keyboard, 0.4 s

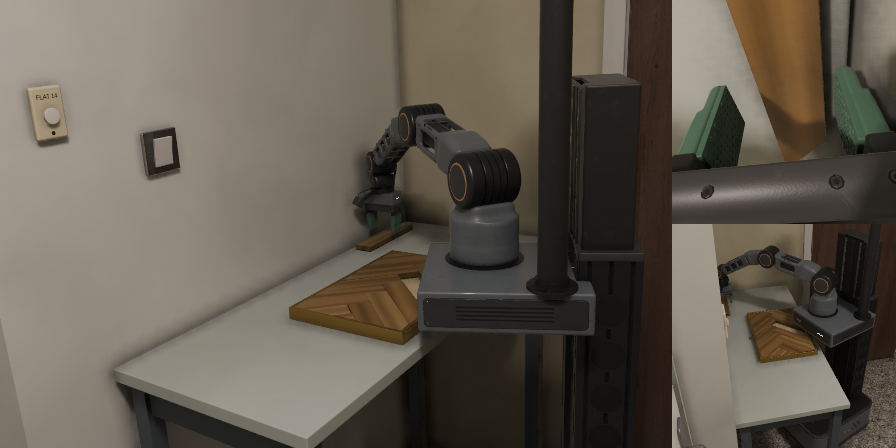R 103 557 1945, 0 100 0, -81 0 58, 66. Base. Camera 602, -2 27 96, 100 7 0

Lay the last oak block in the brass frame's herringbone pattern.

> a1 f20
